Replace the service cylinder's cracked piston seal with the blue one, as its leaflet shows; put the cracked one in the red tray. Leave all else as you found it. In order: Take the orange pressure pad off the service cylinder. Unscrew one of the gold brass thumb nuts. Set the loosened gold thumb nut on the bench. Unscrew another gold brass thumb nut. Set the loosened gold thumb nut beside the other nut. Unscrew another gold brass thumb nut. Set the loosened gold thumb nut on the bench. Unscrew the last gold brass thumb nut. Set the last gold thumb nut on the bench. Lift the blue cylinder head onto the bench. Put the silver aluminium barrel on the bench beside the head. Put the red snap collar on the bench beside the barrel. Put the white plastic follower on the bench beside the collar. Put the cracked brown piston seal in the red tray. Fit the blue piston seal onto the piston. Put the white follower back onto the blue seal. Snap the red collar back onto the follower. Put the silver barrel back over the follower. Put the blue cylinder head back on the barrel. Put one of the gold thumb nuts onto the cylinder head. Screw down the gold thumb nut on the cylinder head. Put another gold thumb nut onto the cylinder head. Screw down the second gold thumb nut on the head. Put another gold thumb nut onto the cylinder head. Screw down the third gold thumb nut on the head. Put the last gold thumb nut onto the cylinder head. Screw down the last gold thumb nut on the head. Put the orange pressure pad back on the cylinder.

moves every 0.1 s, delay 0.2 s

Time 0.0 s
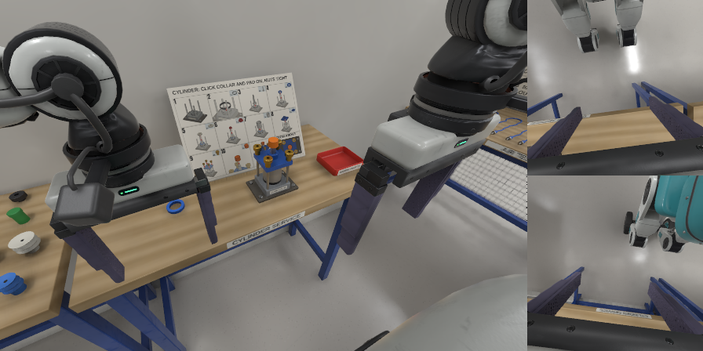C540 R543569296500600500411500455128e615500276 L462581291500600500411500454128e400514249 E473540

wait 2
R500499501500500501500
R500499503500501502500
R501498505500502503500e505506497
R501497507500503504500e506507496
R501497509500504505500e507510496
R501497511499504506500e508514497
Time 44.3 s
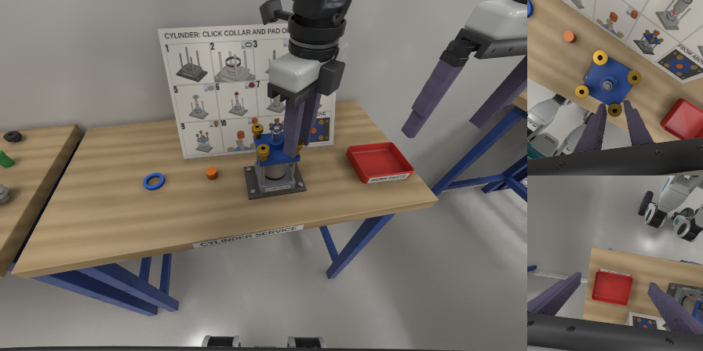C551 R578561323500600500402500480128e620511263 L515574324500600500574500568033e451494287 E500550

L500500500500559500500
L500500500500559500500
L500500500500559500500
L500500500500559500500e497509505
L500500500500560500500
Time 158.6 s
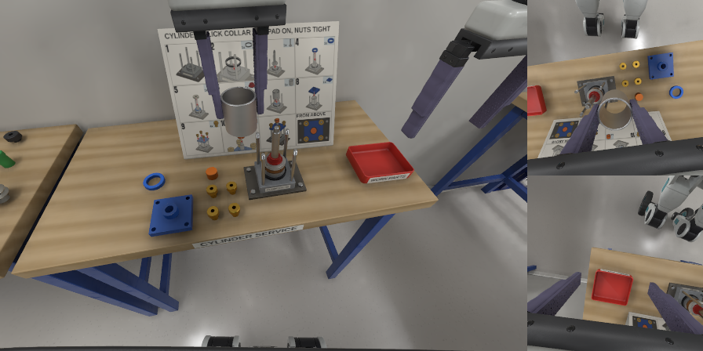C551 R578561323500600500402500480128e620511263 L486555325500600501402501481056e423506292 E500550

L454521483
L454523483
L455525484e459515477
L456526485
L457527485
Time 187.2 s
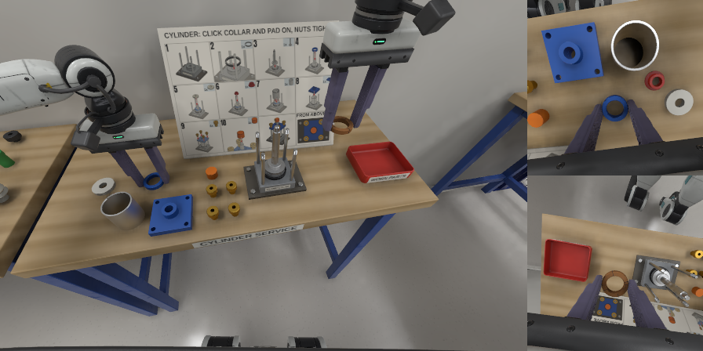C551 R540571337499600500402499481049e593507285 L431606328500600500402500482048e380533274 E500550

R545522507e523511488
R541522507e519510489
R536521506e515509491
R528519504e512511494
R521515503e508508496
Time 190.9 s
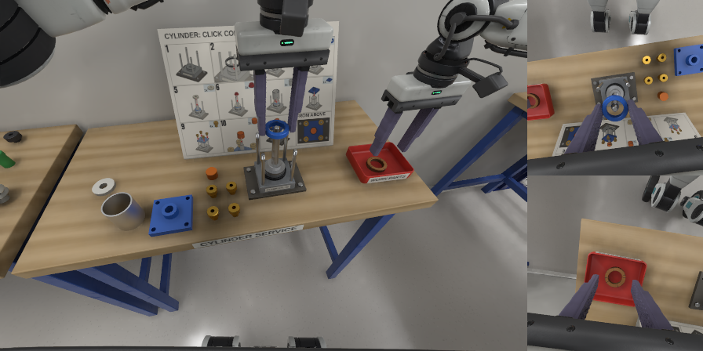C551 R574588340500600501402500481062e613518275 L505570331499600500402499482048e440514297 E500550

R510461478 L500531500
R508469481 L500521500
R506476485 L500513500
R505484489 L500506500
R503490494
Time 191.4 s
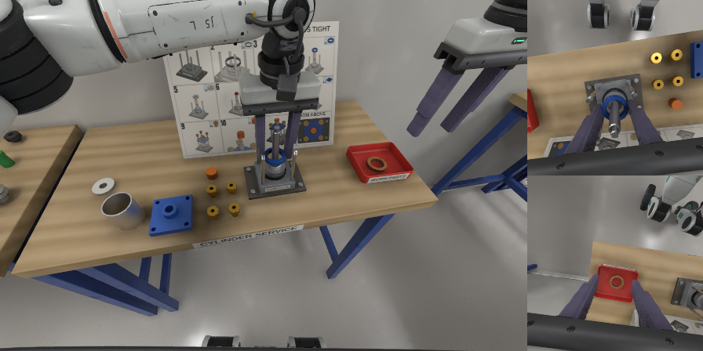C551 R579567329500600501402500482062e619511265 L505587331499600500402499482049e438522299 E500550

R501495497
hold
hold
hold
L500505500
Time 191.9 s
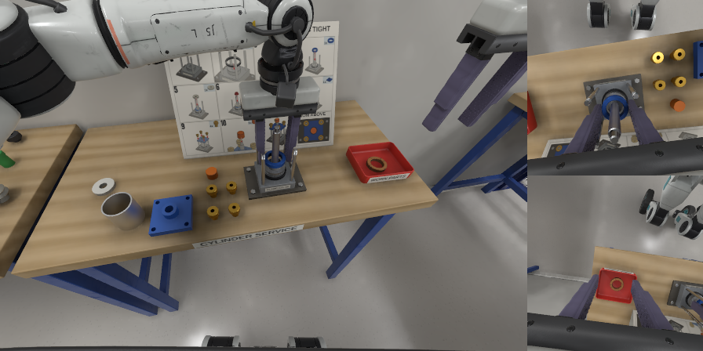C551 R580560325500600500402500481062e620510263 L505589331500600500402500482049e437523299 E500550

L500510500
L500512500
L500509500
L500505500
hold
hold
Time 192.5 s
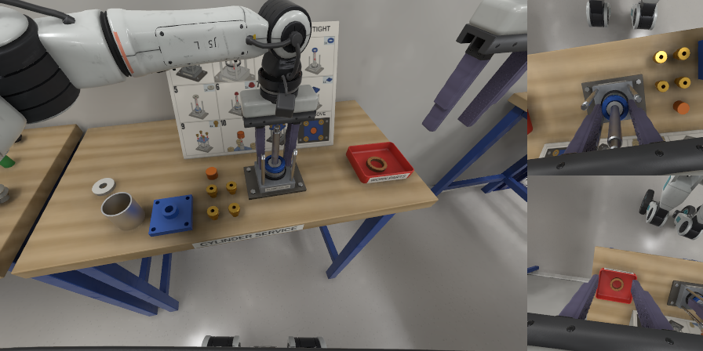C551 R580560325500600500402500481062e620510263 L505593331500600500402500482049e437525299 E500550

L500501500500499500515
hold
hold
hold
hold
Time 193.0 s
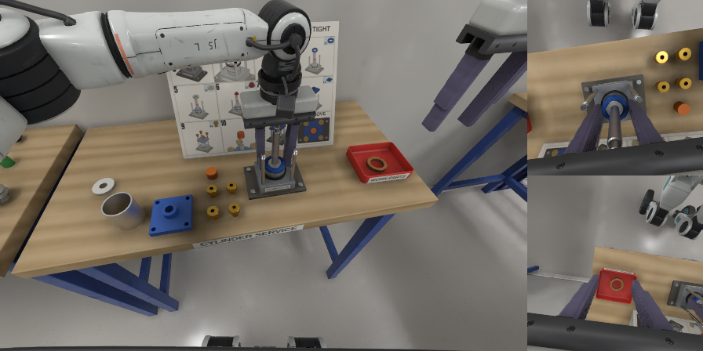C551 R580560325500600500402500481062e620510263 L505594331500600500402500481049e437525299 E500550

hold
L500496500
L500489500
L500479501
L500468500
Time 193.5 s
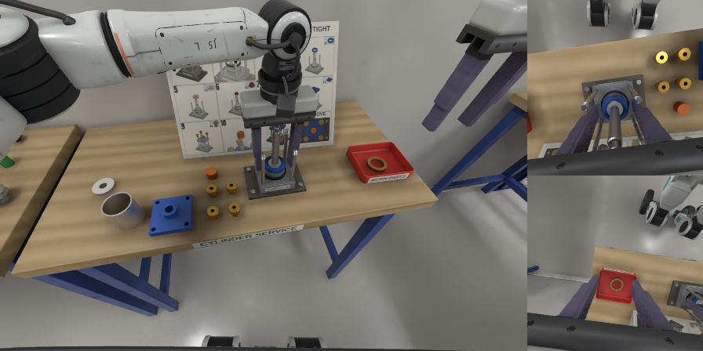C551 R580560325500600500402500481062e620510263 L505593331500600500402500481064e437525299 E500550

L500460500
L500457500
L496459499500500500497
L491462499
L480468499
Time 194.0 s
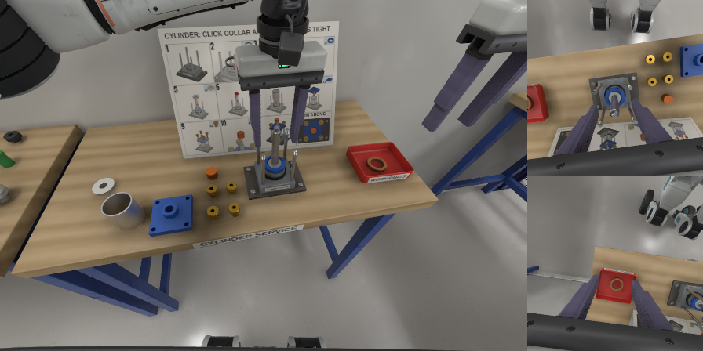C551 R580560325500600500402500481062e620510263 L505576331500600500402500481064e438516298 E500550

L466478498
L455490497
L449499497
L447506496
L447512496e452507486
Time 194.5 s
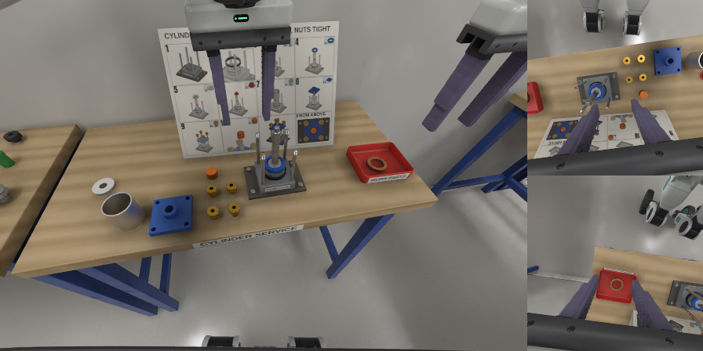C551 R580560325500600500402500481062e620510263 L488561330500600501402500481061e427510295 E500550

L448516496
L449518497
L449520497
L450521497
L451521496
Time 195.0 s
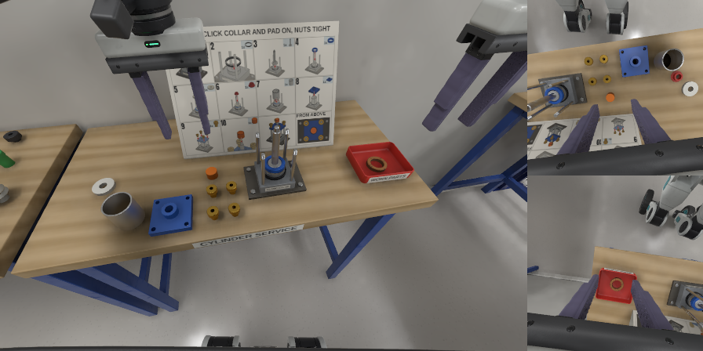C551 R580560325500600500402500481062e620510263 L460569328500600500402500481061e401515287 E500550

L451523497
L451524497e470514474
L451525497e473512473
L452526497e476511473
L453527496
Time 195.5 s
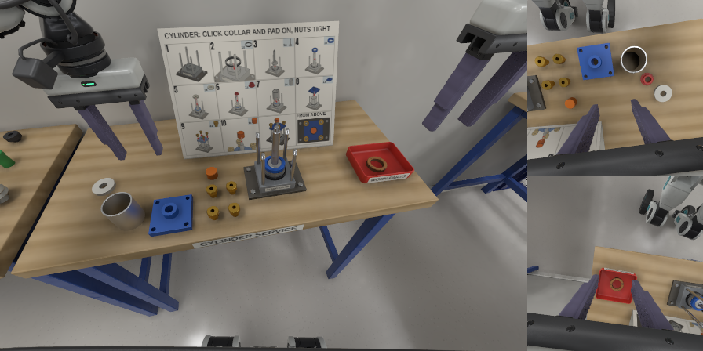C551 R580560325500600500402500481062e620510263 L433581326500600500402500481061e382524274 E500550

L456526497
L460525498
L466523498
L474520498
L482515499
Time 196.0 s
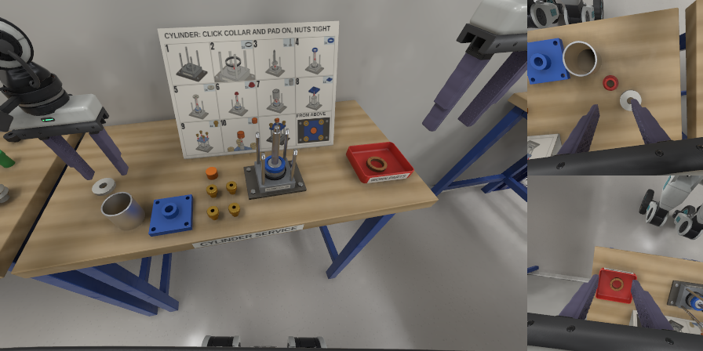C551 R580560325500600500402500481062e620510263 L409596325500600500402500481061e371531261 E500550

L490510500
L495506500
hold
hold
hold
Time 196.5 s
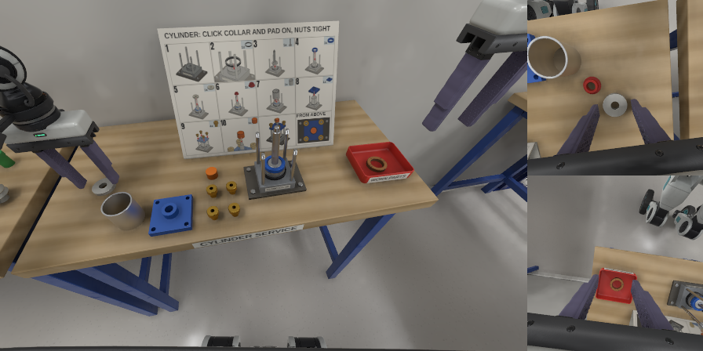C551 R580560325500600500402500481062e620510263 L402602324500600500402500481061e369533257 E500550

hold
L501505500
L501510500
L500512500
L500509500
L500505500
hold
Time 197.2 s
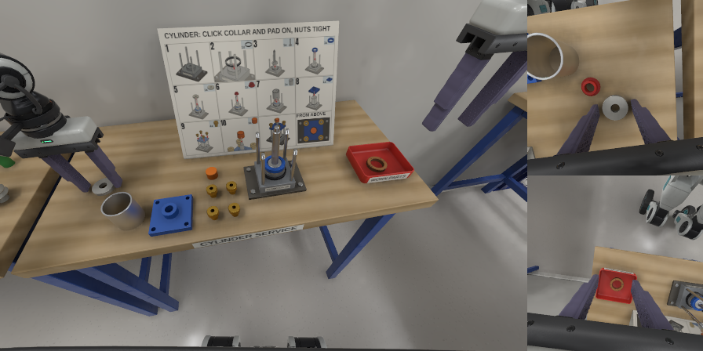C551 R580560325500600500402500481062e620510263 L402606324500600500402500481061e369534257 E500550

hold
L500500500500501500460
L500500500500501500460
L500500500500500500460
hold
hold
